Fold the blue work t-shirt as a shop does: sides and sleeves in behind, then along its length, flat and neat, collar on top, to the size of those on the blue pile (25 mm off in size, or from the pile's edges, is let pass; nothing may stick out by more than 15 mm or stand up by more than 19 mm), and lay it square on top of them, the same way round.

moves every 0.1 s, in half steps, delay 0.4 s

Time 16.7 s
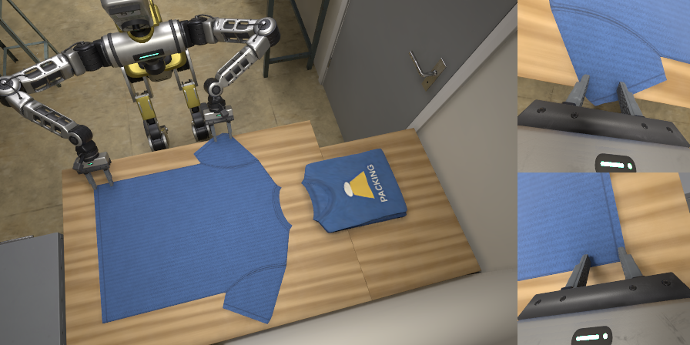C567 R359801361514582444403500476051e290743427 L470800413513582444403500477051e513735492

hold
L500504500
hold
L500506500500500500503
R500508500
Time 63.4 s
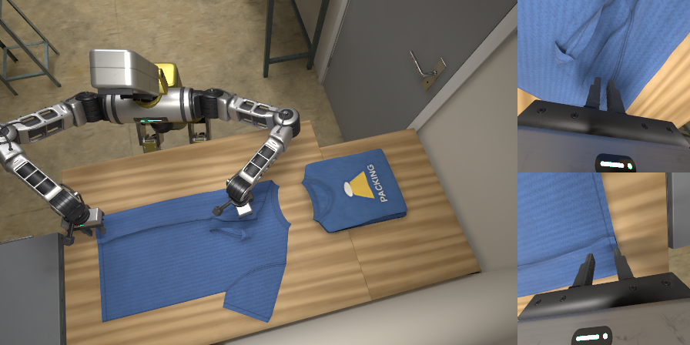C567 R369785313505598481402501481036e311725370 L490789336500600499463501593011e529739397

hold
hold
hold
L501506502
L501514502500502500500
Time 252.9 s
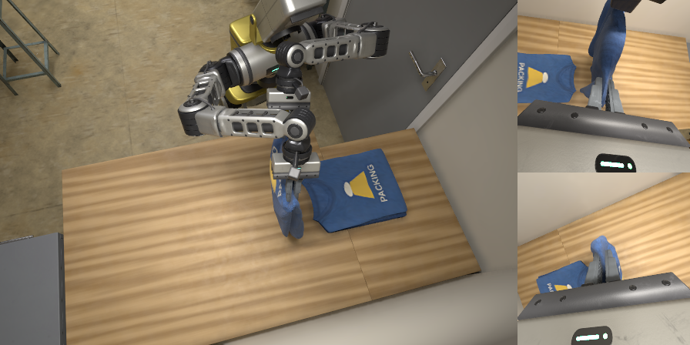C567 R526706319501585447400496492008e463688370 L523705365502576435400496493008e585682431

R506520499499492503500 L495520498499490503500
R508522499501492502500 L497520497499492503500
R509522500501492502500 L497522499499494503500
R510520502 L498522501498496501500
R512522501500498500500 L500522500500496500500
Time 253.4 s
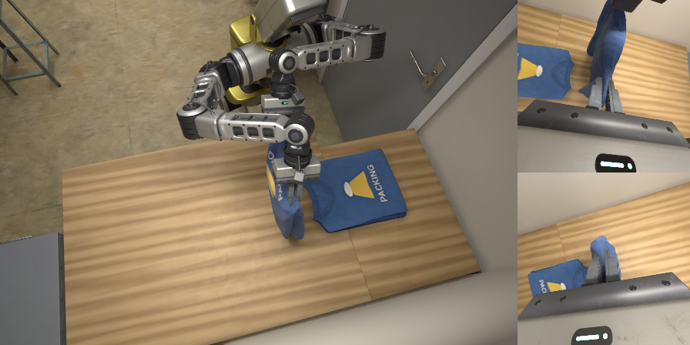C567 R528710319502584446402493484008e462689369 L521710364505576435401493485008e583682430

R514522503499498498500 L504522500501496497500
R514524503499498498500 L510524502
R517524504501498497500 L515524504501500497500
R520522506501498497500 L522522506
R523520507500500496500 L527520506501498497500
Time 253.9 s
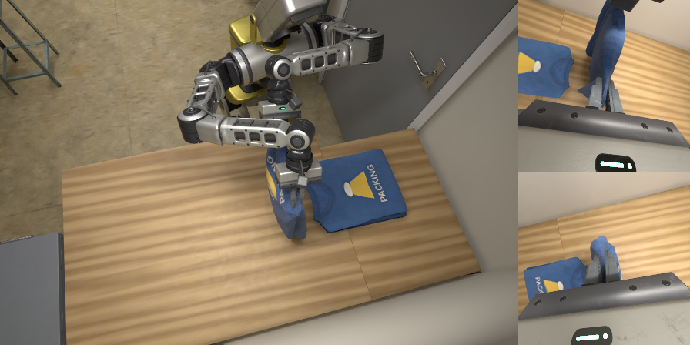C567 R531717319505585447403492479008e462692367 L521716364508575435402493479008e582684428

R525516507 L527518506
R527514506501498497500 L527514508501498497500
R531514506 L530512509
R534512507 L534512509
R534510509499500498500 L536510508501500497500
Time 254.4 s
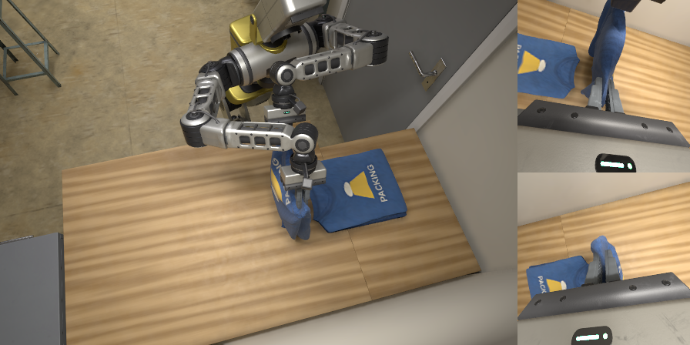C567 R536723320507585447403495478008e464694366 L526722365510575435402495478008e586686428

R537508510500500496500 L536508508
R537506510 L534508509501498497500
R534504509501498497500 L534506509
R534504509 L534504509501498497500
R532504508 L532502508
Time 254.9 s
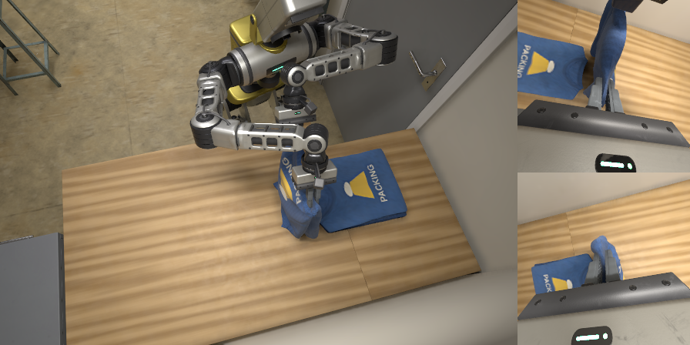C567 R546726323510585448403497477008e471695365 L536725367512576436403497478008e595687431

R529502507499500498500 L532502508501500497500
R529502507500500496500 L529502507500500496500
R529502507500498496500 L527502508
R527500506 L527500508501498497500
R525500507501498497500 L525500507501498497500
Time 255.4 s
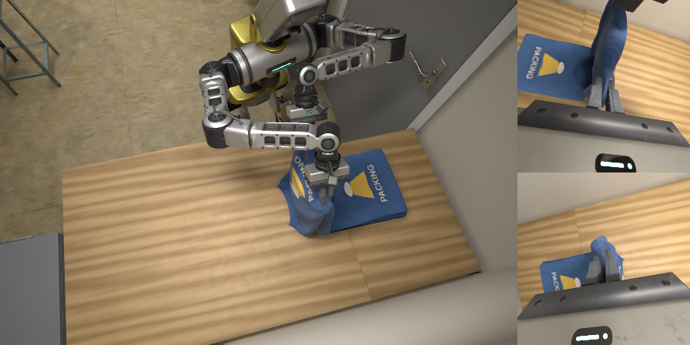C567 R554727325511585448403499477008e478696366 L544727370514576436403499477008e601688434

R523500507 L522500506
R522500506501500497500 L522500506499498498500
R521500504 L519500505501498497500
R517500504499500498500 L517500504
R510500502 L510500502
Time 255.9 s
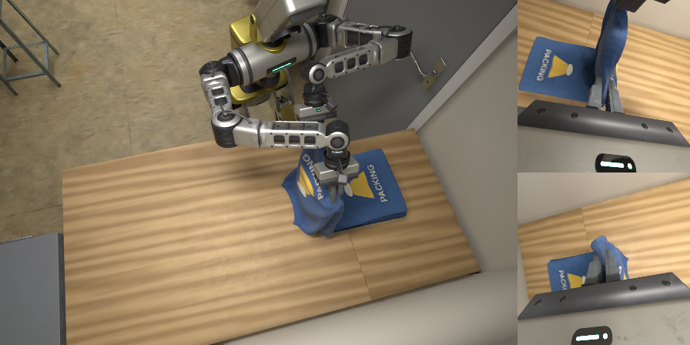C567 R562728327514585449403502475008e485696367 L552727372517576437403502476008e607689438

hold
L500498500499500498500
hold
hold
hold
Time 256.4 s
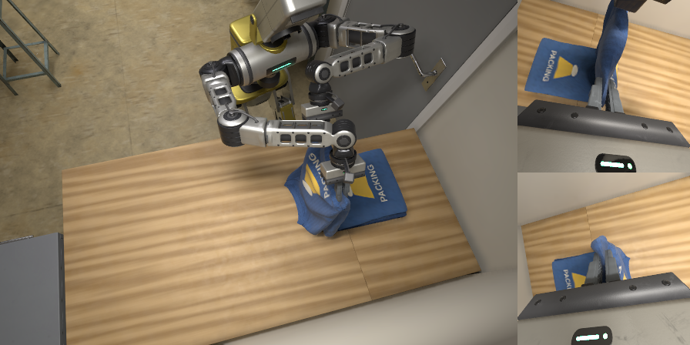C567 R566728328515585449403503476008e488696368 L556727372518576437403503475008e610690440

hold
hold
hold
hold
hold
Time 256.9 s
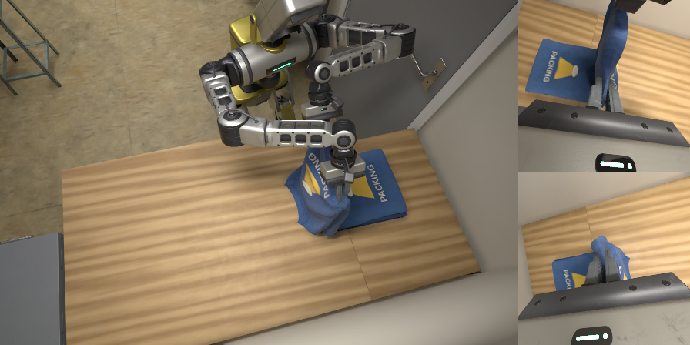C567 R566728327515585449403503476008e488696368 L556727372519575437403503475008e610690440

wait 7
R510500502501498497500 L510502502
R519502505 L519502505499498498500
R527506506500498496500 L528504505500498496500
R530506504 L530506504500498496500
R532508503502500495500 L533510505500498496500
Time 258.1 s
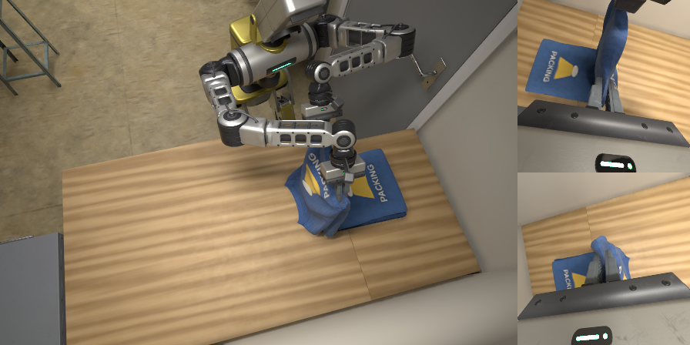C567 R566728328516585449403504475008e488696368 L556727372519575437403503475008e610690440

R535512506502498495500 L535512506502498495500
R536518508499498494500 L536516508502498495500e520504520
R537522510499498494500 L537522510501498493500e520506520
R539528509501498493500 L539528509501498493500e521510517
R539534509501498493500 L539534509502496495500
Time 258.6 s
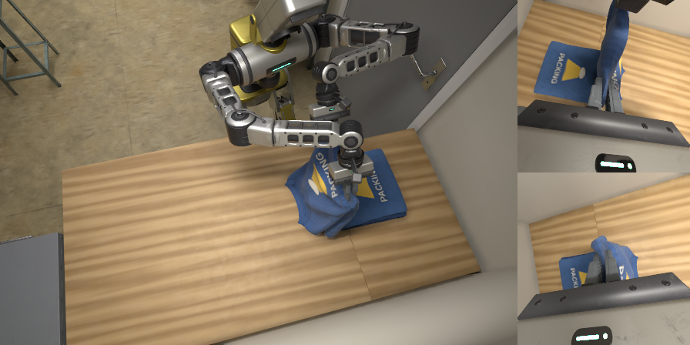C567 R574730329520585451404507474008e493698369 L564729374522575437404507474008e614691443

R536536508502498495500 L536536508500496496500
R534534509500498496500 L534534509500498496500
R532530508500498496500 L532530508502498495500
R530528509500498496500 L530528509502498495500
R527526506 L527526506
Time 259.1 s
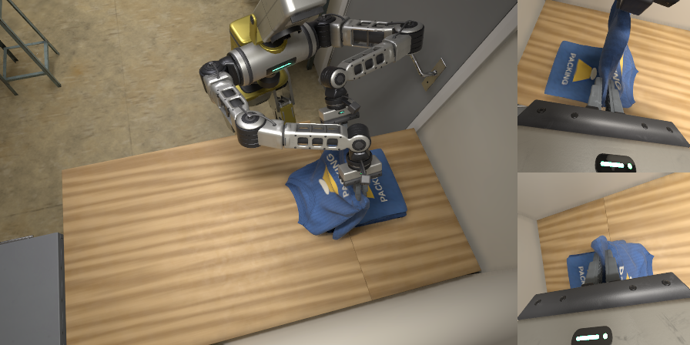C567 R584737331525584452405513473008e499702370 L574736376527575439405512472008e620694448

R525522507501500497500 L524522505
R520518506501500497500 L519518505501498497500
R515514504 L515516504
R507508501 L508510503
L503502503499500498500
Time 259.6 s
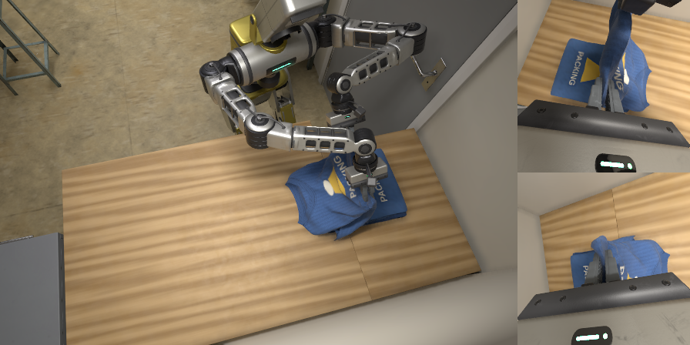C567 R592745333528583453405516472008e505707371 L582744378530574440405515471008e625699452

hold
hold
hold
hold
R494490501 L493490499500500500500
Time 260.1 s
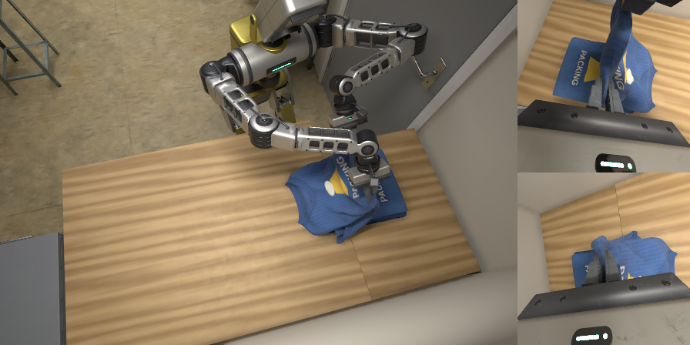C567 R595748334529583453405516472008e508709372 L585747379531574440406516471008e627701453

R487480499 L487482499
R482474499500500500500 L482476499501500502500
R481474497501500502500 L480474498499502503500
R480474498499502503500 L478472499499502503500
R477472497499502503500 L478470499
R472468497499500503500 L475468498499500503500
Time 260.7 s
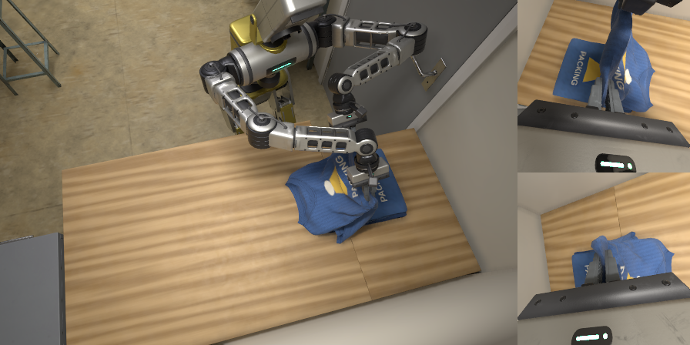C567 R593745334529583453405516472008e507707372 L583745379531574440406516471008e626700453

R470468496499500503500 L471468498e483478490
R468466497500502504500 L468468497500502504500e479476492
R467466495500502504500e478474501 L467466495
R466466493 L465466494499502503500
R461466491500502504500 L461466491500502504500
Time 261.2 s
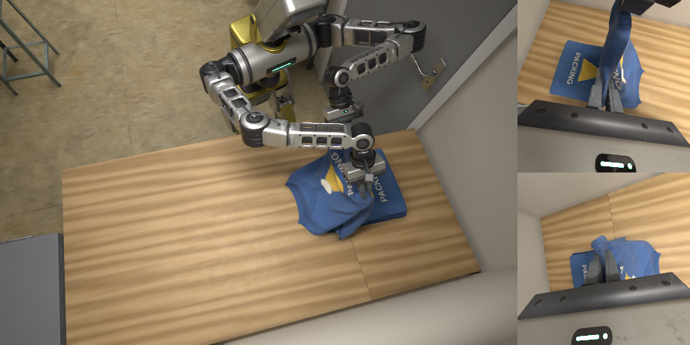C567 R586737333526584452405514472008e502703371 L577737378528574439405513472008e623696451

R458464490500502504500 L458464490500502504500
R458464490500500504500 L458462490497502503500
R454462490498500505500 L454462490497502503500
R451462489498502505500 L451462489498502505500
R449464487500502504500 L451462487498502505500
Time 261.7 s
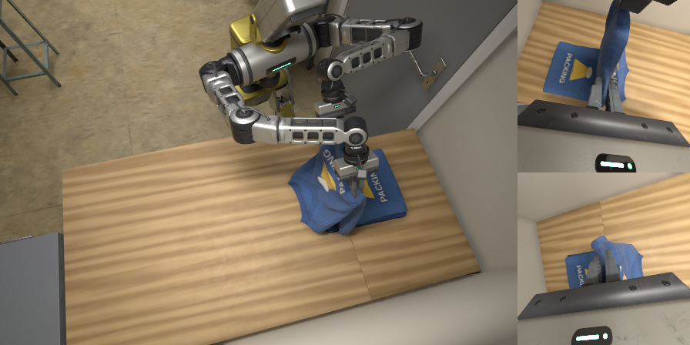C567 R577728331522584451404510474008e496697370 L567727376524575439404509474008e617690447

R449468487500502504500 L449468487500502504500
R449474487498502505500 L447474488500502504500
R447482488498502505500 L447480488498502505500
R446488486500502504500 L447486488498502505500
R446492486501502506500 L446492486498502505500
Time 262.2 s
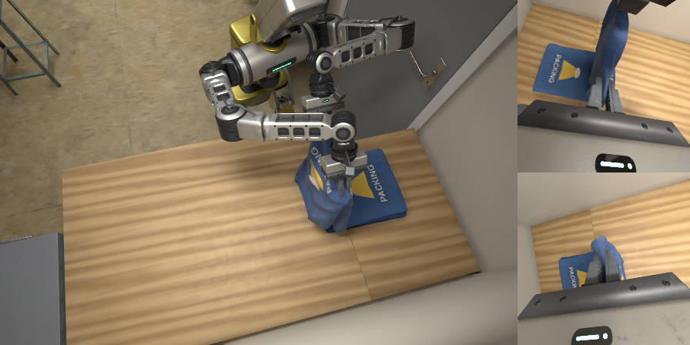C567 R562717328517585450403505475008e485692369 L552716373519576437403504475008e605684441

R444494487 L446494486498502505500
R444494487498500505500 L446494486
R446496486498502505500 L444494487497502503500
R449498487498502505500 L447496488498502505500
R453498488 L453498488498502505500
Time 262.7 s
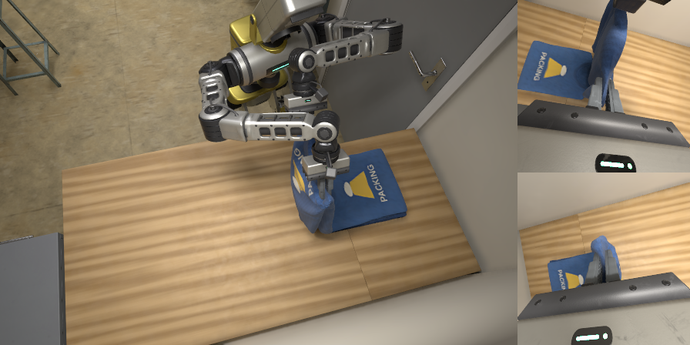C567 R549714325513585449403501476008e476691368 L539713370515576436403500477008e597682436

R456500489500502504500 L456498489498502505500
R458502490500502504500 L458500490
R461502491500502504500 L462502493500502504500
R466502491500500504500 L466504493
R468504492498500505500 L468506492497502503500
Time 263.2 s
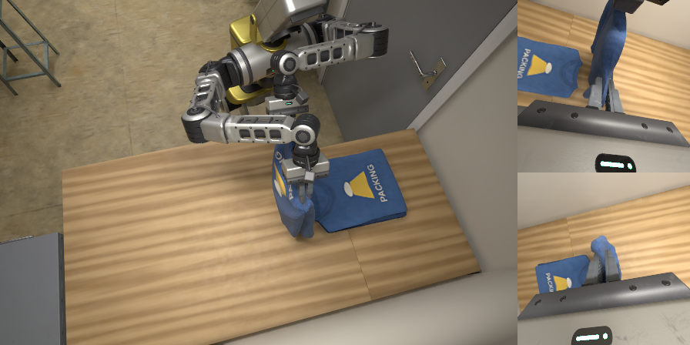C567 R535713321509585448403497477007e465691367 L525712366511575435403496478008e585681431

R471506493 L471506493497502503500
R473508494499502503500 L473506494500500504500
R479508496 L476506495500500504500
R481506495499502503500 L481506495499502503500
L488504499
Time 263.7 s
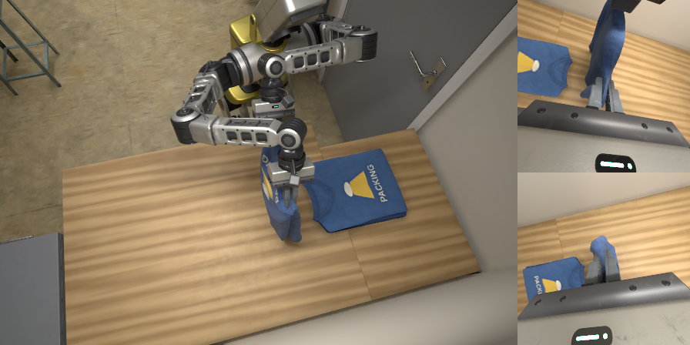C567 R524715318505585447403492478007e456693367 L515713364508575434402492480008e576682428

R497500499 L497500499
hold
hold
hold
hold
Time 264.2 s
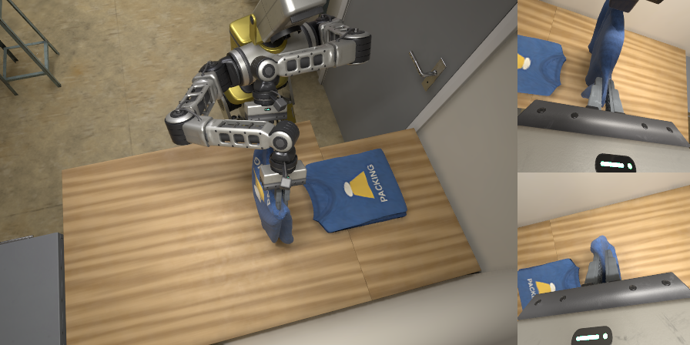C567 R520716318504584446403491479007e454694367 L510715363506575434402491480008e573683427

hold
hold
hold
hold
hold
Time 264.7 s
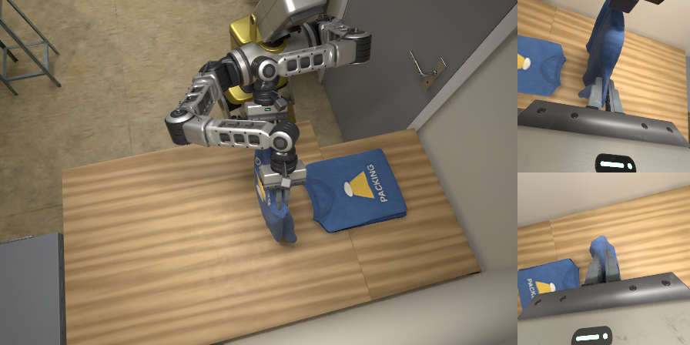C567 R520716317503584446403491479007e454694367 L511715363506575434402491480008e573683427

hold
hold
hold
hold
hold
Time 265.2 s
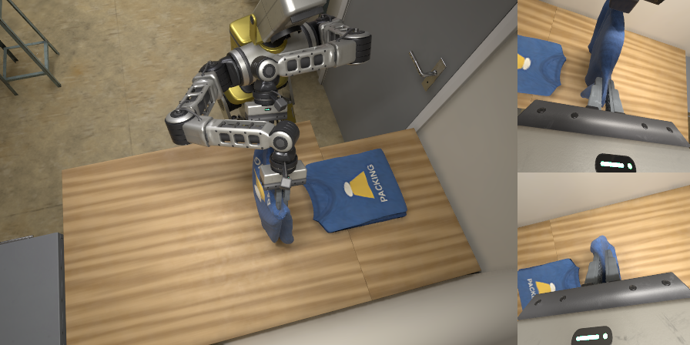C567 R520716318503584446403491479007e454694367 L511715363506575434402491480008e573683427

hold
hold
R490498498500500504500 L490500498500500504500
R481498497499500507500 L481500497499502507500
R476498495497502508500 L476500495497504508500
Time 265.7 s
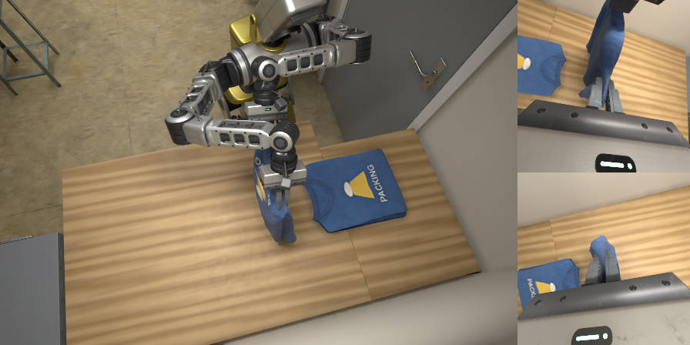C567 R520716318504584446403491479007e454694367 L511715363506575434402491480008e573683427

R478498494497502508500 L476500495497504508500
R478498494500502509500 L476500495498502510500
R476500495498504510500e493492505 L476498495498502510500
R476500495498504510500 L476498495497504508500
R476498495498502510500 L476500495497504508500
R475500493498502510500 L475502493498504510500
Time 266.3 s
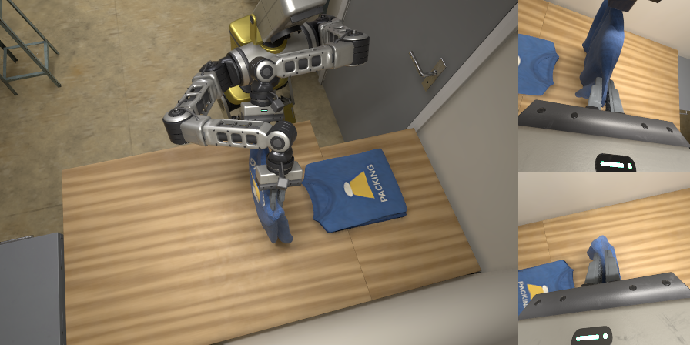C567 R516715317499584445403485480007e452694368 L506715362501574433403486482008e571684426

R475502493497502508500 L475502493498502510500
R475504493497502508500 L475502493497504508500
R474504496498504510500 L473504494497504508500
R478508494500504509500 L476506495497504508500
R482510495499502507500 L481510497497502508500
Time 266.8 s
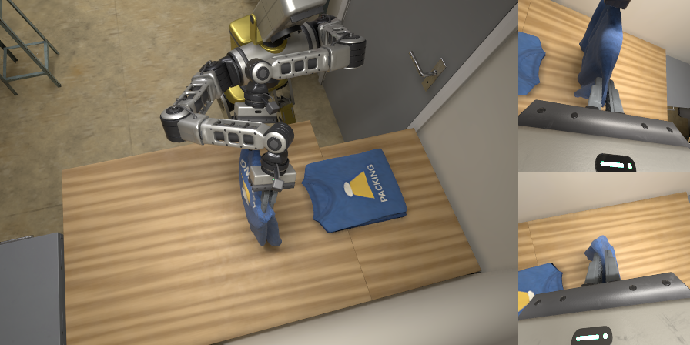C567 R509715315490582444404477483007e450693368 L500715360494573432404478485008e569685425

R490512498 L490514498
R498516501 L500516500
R508522503 L510520502
R515526504499500498500 L515526504500500500500
R522530506 L519530505501500497500
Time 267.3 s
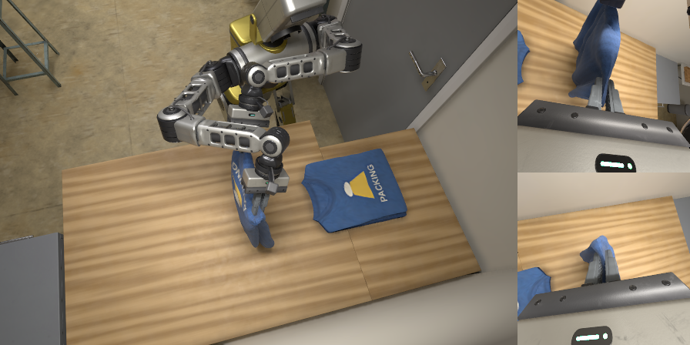C567 R503718313482580443406469486007e447694369 L493717358487570430405470488008e567688423

R524532505501498497500 L522532506
R525532507503498497500 L525532507501498497500
R525530507500498496500 L527530506501498497500
R527530508500498496500 L527532508502498495500
R527530508502500495500 L527532508502498495500
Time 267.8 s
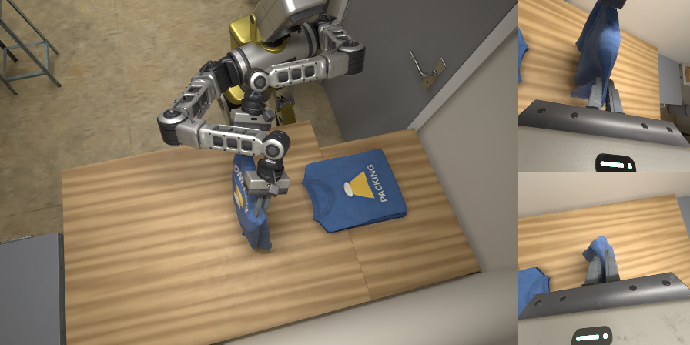C567 R506724314483580442406470486007e448696368 L496723359487571430405471488008e570689422

R530530509503498492500 L529530507502498495500
R532530508501498493500 L532528508501498493500e518498505
R534524507501498493500e515504495 L534524509501498493500
R534518509501498493500e518498496 L534518509502498495500
R537512510501498493500 L537512510502498495500
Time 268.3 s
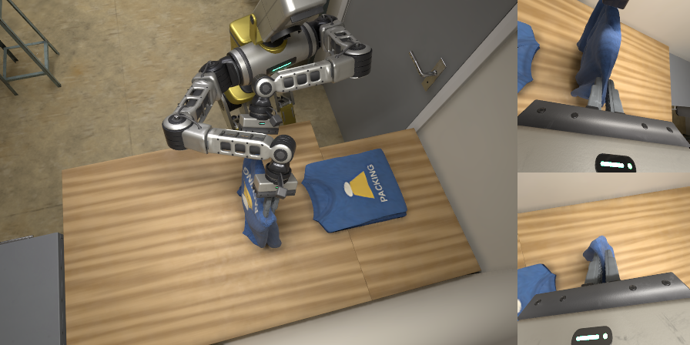C567 R514733316488582444405475484007e451700365 L504733361492572431404476486008e577691422

R539510509502498495500 L539508509502498495500
R542506510502498495500 L542506510502498495500
R544504511 L542506512502498495500
R542504510500498496500 L542504512500498496500
R542504510500498496500 L543504509500498496500
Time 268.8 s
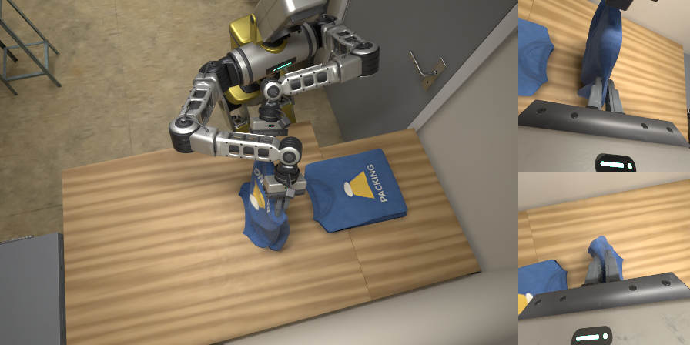C567 R522738318494583444404481482007e455700364 L512738363497573432403481484008e582691424

R539504509502500495500 L541504508502498495500
R539504509502500495500 L537506510
R534506509500498496500 L533506510501498497500
R532506508 L529506507501498497500
R527508506501498497500 L527510506502498495500
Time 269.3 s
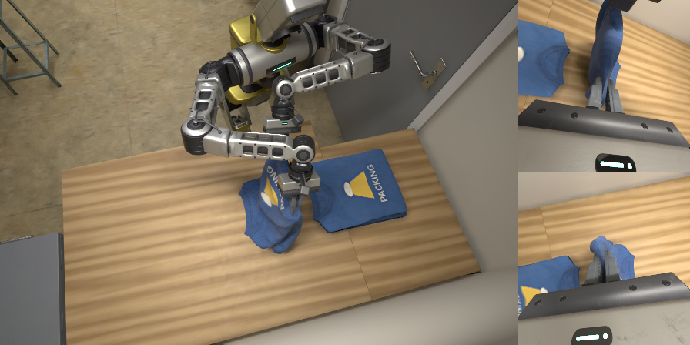C567 R535740321499584446403486480007e465701363 L525739366502574433403486482008e592690427

R525512507500498496500 L527512506
R522514506500500496500 L525512507501498497500
R523512507501500497500 L522512506501498497500
R520512506501498497500 L519514505500500496500
R517514504 L518514505
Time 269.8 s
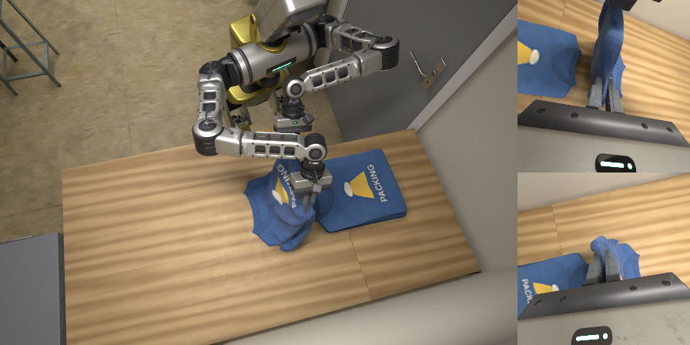C567 R543742323502584447403489479007e471702362 L533741368506575434403489480008e598691430

R517514504501500497500 L515514504501498497500
R517514504 L515514504501498497500
R512512503499500498500 L514512503
R510512502499498498500 L512510503e505498507
R507506501
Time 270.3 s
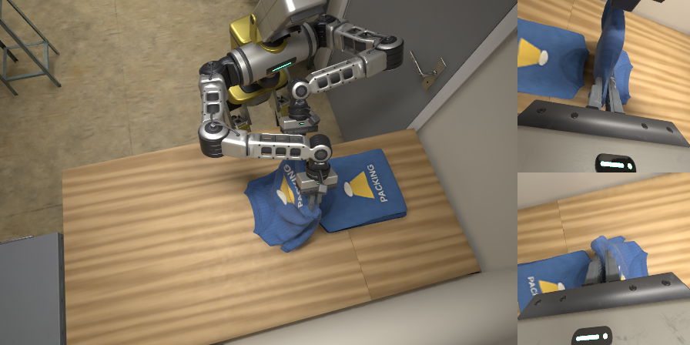C567 R548745325505585447403491478007e474703362 L539745370507575434402492479008e601692431

R503502501 L501502502
L500500500
hold
hold
hold
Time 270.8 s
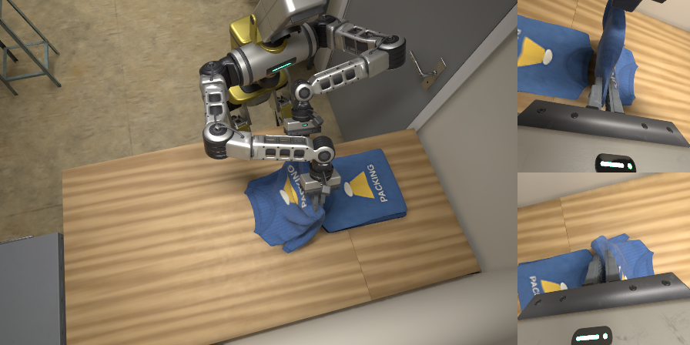C567 R552749326506585447403493478007e477705362 L542748371509575435403493479008e603693432

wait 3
R507502501501500497500 L509502500501498497500
R517508504 L519506503500498496500
R526512504500500496500 L525510502500500496500
R528514503500500496500 L528514503502498495500
R530516504502500495500e523502503 L531518506502498495500
R533520505501498493500 L534520507501498493500
R538522507501498493500 L538524507501498493500
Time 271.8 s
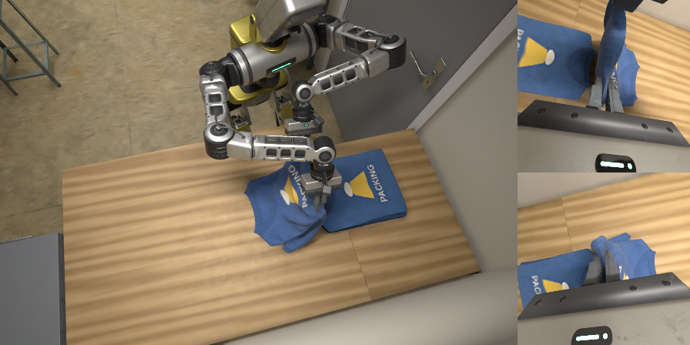C567 R554750326507585448403494477007e479706362 L544749371511575435403495478008e605693433

R541528508 L539528509502498495500
R543532509500498496500 L543532509502498495500
R544538511502498495500 L546536510502498495500
R546540510502500495500 L546542510502498495500
R549546511502498495500 L547546512502498495500e526518515
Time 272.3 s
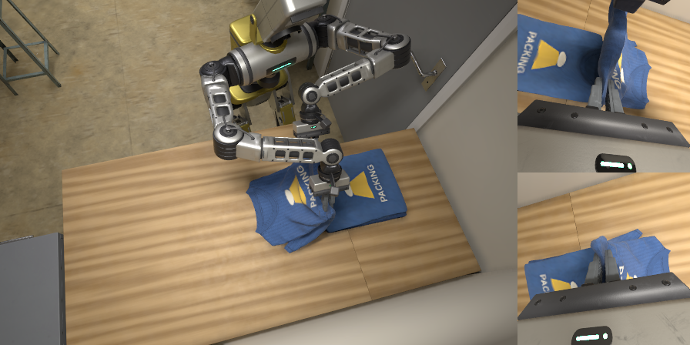C567 R563755328512585449403499477007e486708363 L553754372515575436403500476008e610696436

R546546510502498495500 L547546512503498497500e524518516
R543546509502498495500 L544546511503498497500e524520516
R542544510 L542544510502498495500
R537542510500500496500 L537542510
R534538509500500496500 L534538509501498497500
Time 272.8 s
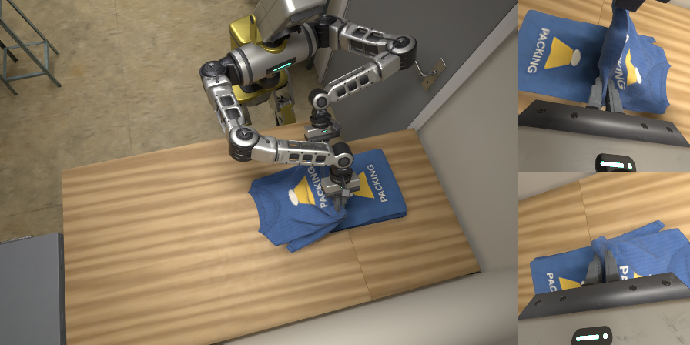C567 R575765330515585450403503476007e495714364 L565764375519576438403504475008e616700439

R532536508 L532536508501498497500
R529532507501498497500 L529534507500500496500
R525530507 L525530507
R519526505 L520526506501498497500
R517520504500500496500 L518522505e503504503
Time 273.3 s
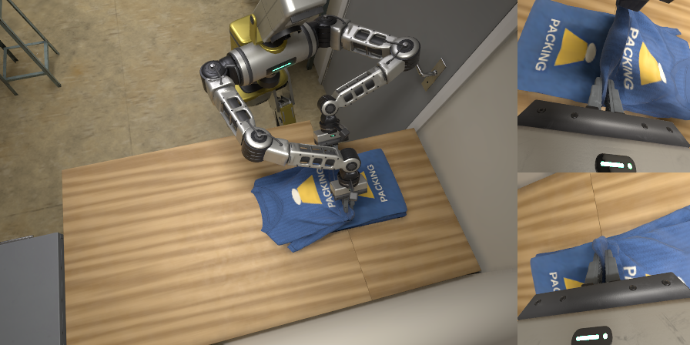C567 R585777333518585451403507475007e504721367 L576776378522576439404507474008e622706443

R511512504 L512512501e503502503
R503506501 L504502500e503500503
Le500498500
R502500499
hold
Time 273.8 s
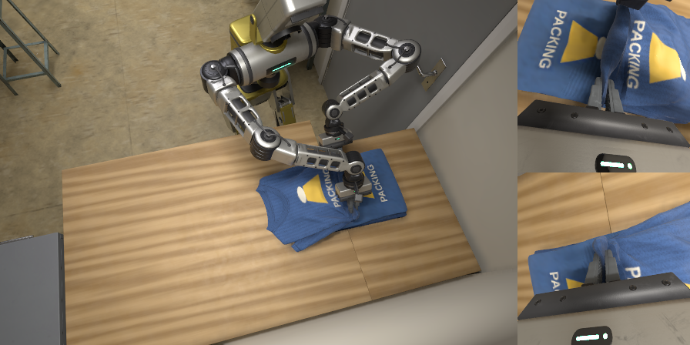C567 R592785334520585452404509475008e510727371 L582784379524576440404509473008e626711446

hold
hold
hold
R501504502501500502512
R501506502499498503522
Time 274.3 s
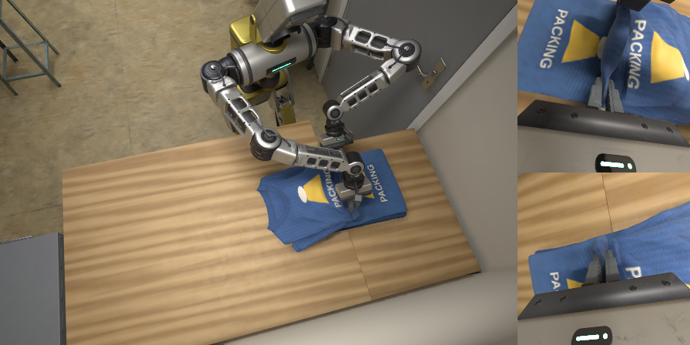C567 R592785334521585452404509475008e510727371 L582784379524576440404508473008e625711446

hold
R500504500
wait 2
R499496498
R499492498
R499482498
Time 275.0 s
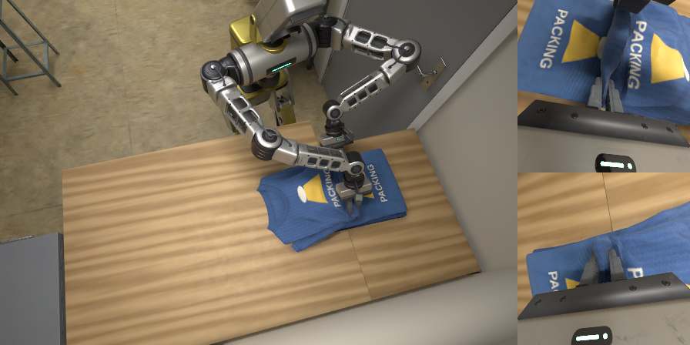C567 R592786335520585452404508474030e511727371 L582784379523576440404508473008e625711446

R499470498503500501500
R498462496
R498460496
R496464495
R495472493
